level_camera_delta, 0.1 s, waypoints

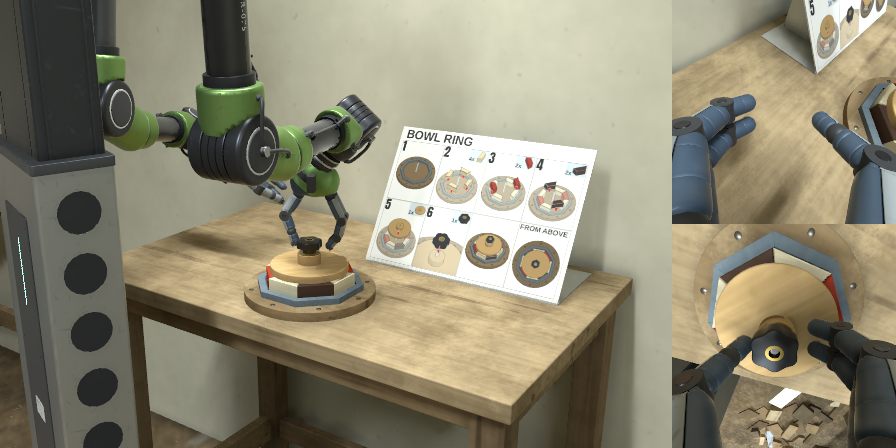R -41 490 1432, -1 100 0, 99 1 -16, 50, tips 0 -38 146, 12 30 146, -12 29 147. L -128 468 1671, 82 57 7, 8 0 -100, 52, tips 0 35 145, 12 -34 147, -12 -34 146. Base. Camera 600, 0 31 95, 100 0 0

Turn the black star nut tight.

R488500514500501501491t500509499i500500500m500500500 L500501500500500500499t500500500i500500500m500500500 B500499500
